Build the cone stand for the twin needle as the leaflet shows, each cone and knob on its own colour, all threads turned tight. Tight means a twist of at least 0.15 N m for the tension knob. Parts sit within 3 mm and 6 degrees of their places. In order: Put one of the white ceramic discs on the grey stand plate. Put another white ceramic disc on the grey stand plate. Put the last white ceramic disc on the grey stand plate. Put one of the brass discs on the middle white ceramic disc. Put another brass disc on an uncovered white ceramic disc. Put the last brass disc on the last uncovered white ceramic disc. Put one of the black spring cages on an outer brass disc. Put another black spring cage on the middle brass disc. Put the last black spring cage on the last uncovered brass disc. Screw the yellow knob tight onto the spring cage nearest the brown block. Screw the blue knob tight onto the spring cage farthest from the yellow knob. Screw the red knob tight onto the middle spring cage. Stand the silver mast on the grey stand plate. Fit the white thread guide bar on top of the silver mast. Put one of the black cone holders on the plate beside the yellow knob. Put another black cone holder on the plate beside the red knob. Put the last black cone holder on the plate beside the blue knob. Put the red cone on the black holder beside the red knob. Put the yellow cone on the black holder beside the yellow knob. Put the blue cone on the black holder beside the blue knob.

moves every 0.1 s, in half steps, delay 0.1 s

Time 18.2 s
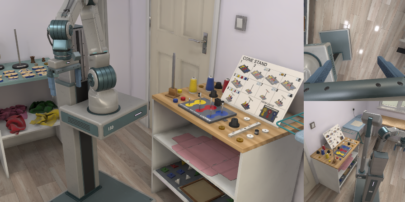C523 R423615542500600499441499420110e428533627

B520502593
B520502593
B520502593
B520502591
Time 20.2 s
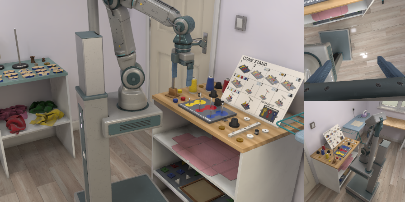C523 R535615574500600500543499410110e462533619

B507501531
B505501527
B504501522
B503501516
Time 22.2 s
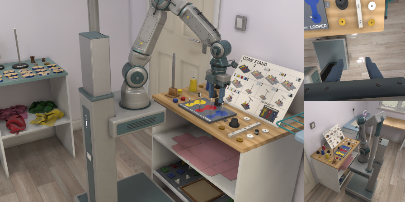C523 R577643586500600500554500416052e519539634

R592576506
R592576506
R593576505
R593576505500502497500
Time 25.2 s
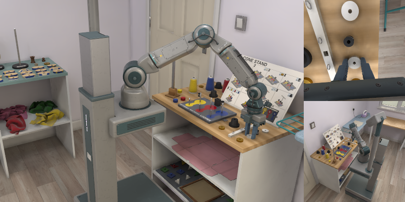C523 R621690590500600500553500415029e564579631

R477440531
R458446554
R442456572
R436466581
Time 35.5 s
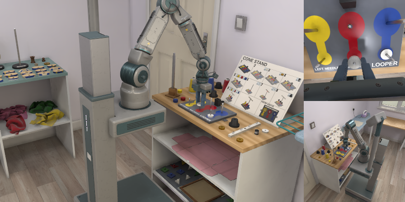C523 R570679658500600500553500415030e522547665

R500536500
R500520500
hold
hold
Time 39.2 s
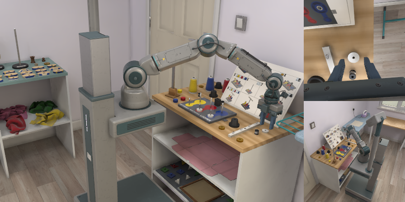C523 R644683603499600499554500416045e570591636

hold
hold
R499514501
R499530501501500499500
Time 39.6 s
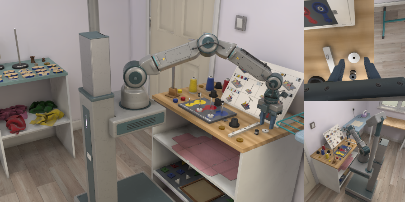C523 R644683604500600499554500416045e570591636

R499536501
R500528500
R500518500
R500510500
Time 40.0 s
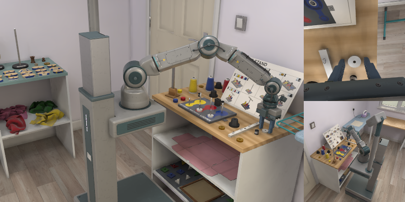C523 R644690604500600500554500416045e570593636

hold
hold
R500500500500500500460
R500500500500500500460
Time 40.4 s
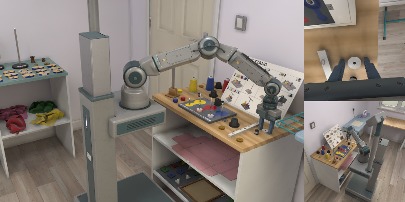C523 R644690604500600500554500416043e571594635

R500500500500500500470
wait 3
R499474501
R490448507
R466432522
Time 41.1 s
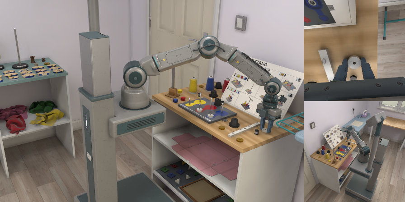C523 R644687604500600500554500416030e570593636

R437438541
R417450555e444410557
R407464562
R405478566
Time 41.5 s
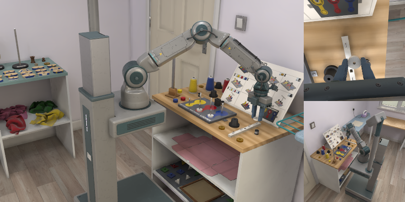C523 R631676612501600500553500415030e562577643

R405482569
R406484570
R408484571
R409484573
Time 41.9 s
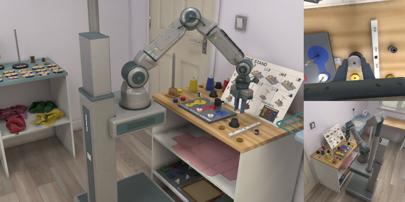C523 R612672626501600500553500415030e549562652

R412482576e428452541
R413482577499500501500e427456539
R416482580e426458532
R416482580e425462522
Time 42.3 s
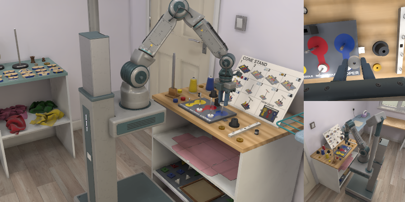C523 R595669641501600500553499415030e534552659

R418484582
R418486582
R416490580
R416496580
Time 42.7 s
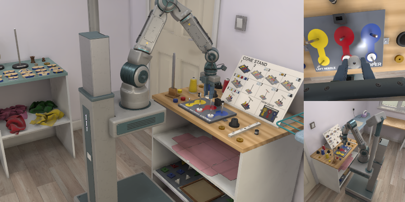C523 R578666658501600500553499415030e519545663

R418502579
R426514570
R438528559
R458538540e495512532
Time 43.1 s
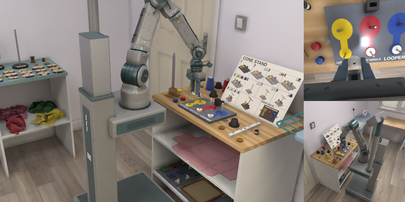C523 R563667673501600500553499415030e507541665

R477538522
R491524508
R499510501
hold
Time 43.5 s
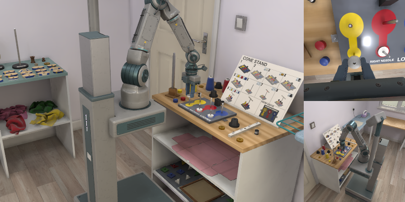C523 R558674677500600500553500415030e507543670

hold
R500504500
R501510501
R501514501
R501514501
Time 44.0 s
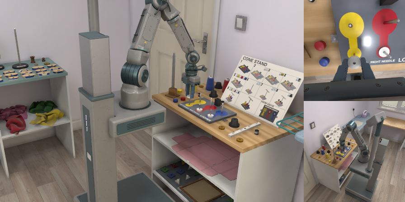C523 R558675677500600500553500415030e508544671

R500524500
R499536499
R500546500
R500546500
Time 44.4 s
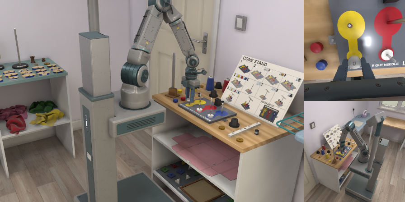C523 R558681677500600500553500415030e512546673

R500534500
R501520499
hold
hold
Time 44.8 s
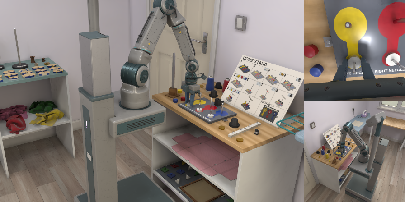C523 R558687677500600500553500415030e518550675

hold
R500500500500500500516
hold
hold
hold
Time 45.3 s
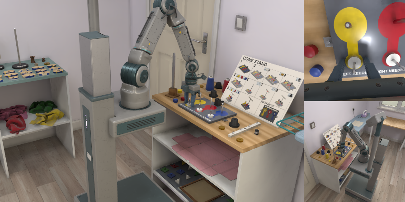C523 R558687677500600500553500415046e518550675

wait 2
R500476500
R501448504
R505420517
R513412534
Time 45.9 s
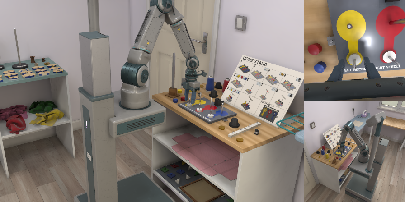C523 R558680678500600500553500415046e514547674

R523422561
R531440581
R536462598e488520545
R539476604
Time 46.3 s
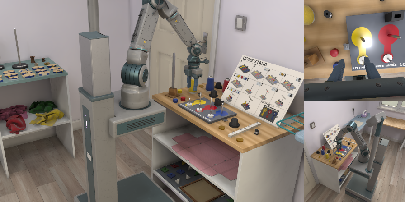C523 R563666691500600500553500415046e504543672

R539482607
R539484607
R540484606
R540486606500500500500
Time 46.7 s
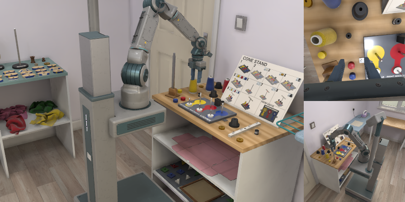C523 R571662712500600500553500415046e505550683

R540484606
R539484607
R539484607
R539490607
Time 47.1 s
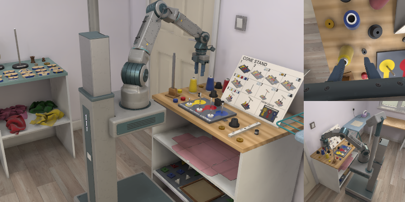C523 R578659733500600499553499415046e509559693

R540502606
R540522600e540588550
R531554581
R521582560
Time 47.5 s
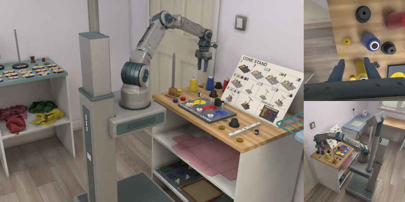C523 R586661754500600499553499415046e517574703

R513592537
R508588520
R504572507
R501552501
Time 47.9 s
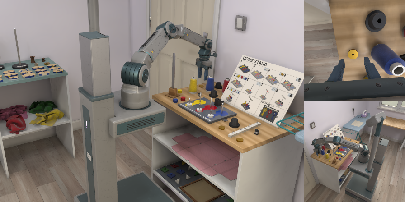C523 R588678761500600499553500415046e523589709

R500528500
hold
hold
hold
R496514501
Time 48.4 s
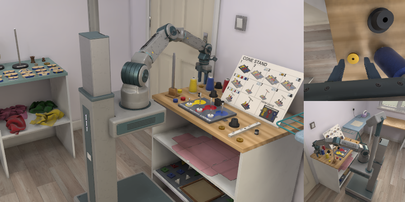C523 R588683761500600500553500415046e524592710

R494528503
R494536503
R497528500
R499516499
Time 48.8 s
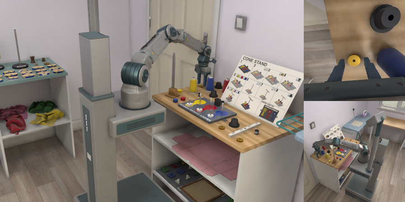C523 R587688761500600500553500415046e524594711

R500510500
hold
R500502500
hold
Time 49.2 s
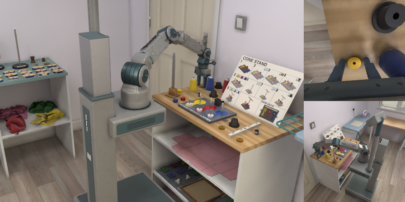C523 R587691761500600500553500415046e524596712

R500498500500500500460
R500500500500500500460
R500500500500500500460
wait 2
R500500500500500500465
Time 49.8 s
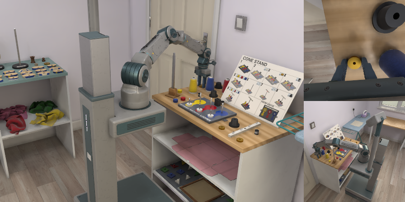C523 R587690761500600500553500415029e524596712

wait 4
R499472499
R500442497
R499408490e482448487
R496398479e476438481
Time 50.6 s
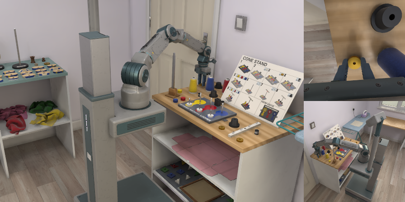C523 R587685761500600500553500415029e523592711

R492396457
R489408430
R485436406
R480466392
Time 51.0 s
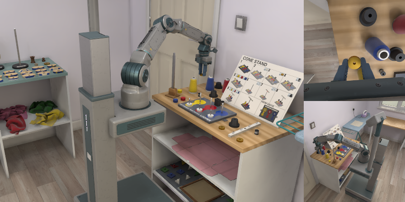C523 R586666753500600500553500415029e518577705

R480488384
R480498381
R481502379e483444453
R480504381e485450453
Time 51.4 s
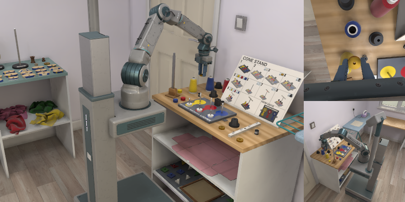C523 R582661731500600500553500415029e513562694

R480504381e488454450
R479504379
R480504381
R479504382
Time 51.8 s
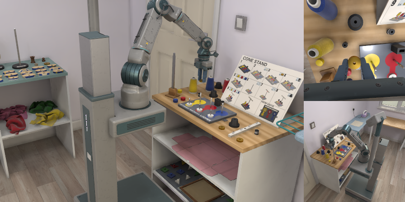C523 R578662707500600500553500415029e510552684

R480506381
R480506381
R481508382
R481512385
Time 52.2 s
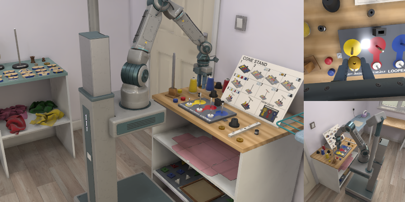C523 R574664683500600500553500415029e510545672

R484524396
R485534415
R490542443e530512496
R494542470
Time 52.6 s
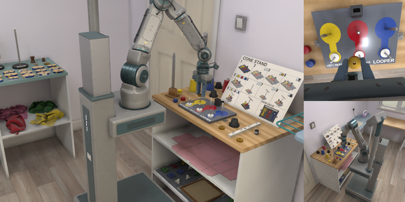C523 R571668662500600500553500415029e513542664

R497528489
hold
hold
hold
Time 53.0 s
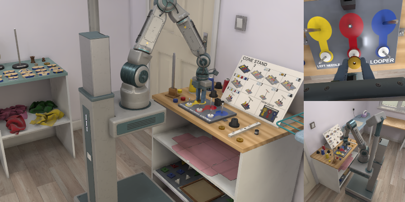C523 R570674658500600499553499415029e517545665

hold
R501504501
R501508501
R501512501
R500514500
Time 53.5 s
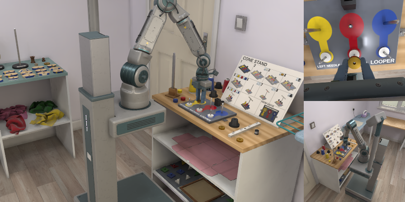C523 R570675658500600499553499415029e518545665

R499522499
R500530500
R500536500
R500536500
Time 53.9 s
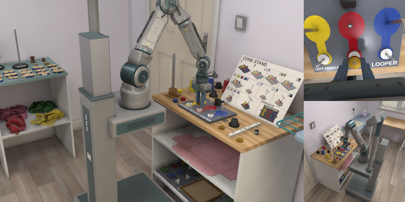C523 R570679658500600499553499415029e521547666

R500528500
R500516500
R500506500
hold
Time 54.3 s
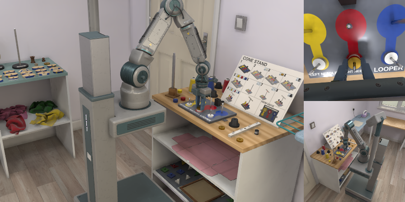C523 R570685658500600499553499415029e526550667

hold
hold
R500500500500500500517
hold
hold
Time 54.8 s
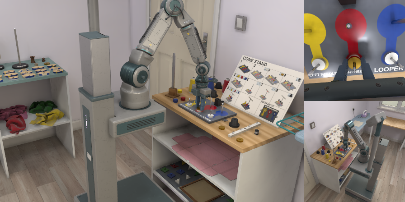C523 R570685658500600499553499415040e526550667

hold
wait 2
R500474497
R503448494
R512428475500506500500
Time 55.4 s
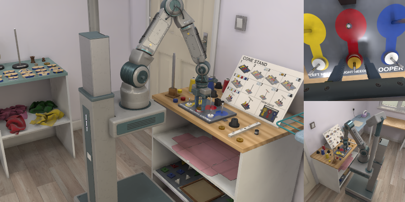C523 R570684658500600499553499415046e525549666

R524430452501514501500
R537450426501524501500
R545474408500528500500e526504478
R549496398500530500500e547518483
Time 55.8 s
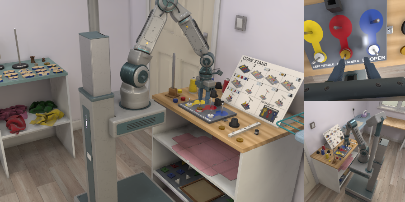C523 R575670649500600500546500411046e519544661

R550506396500530500500
R549510395500530500500
R550510396499530499500
R549510398499532499500
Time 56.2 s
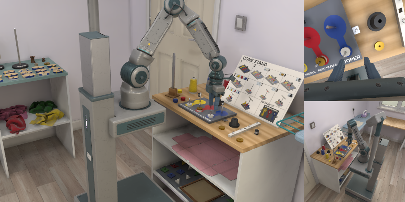C523 R584671629499600500526501404046e530548656

R549512398499532499500
R549512398500530500500
R550512396500530500500
R550512396500530500500e562550460
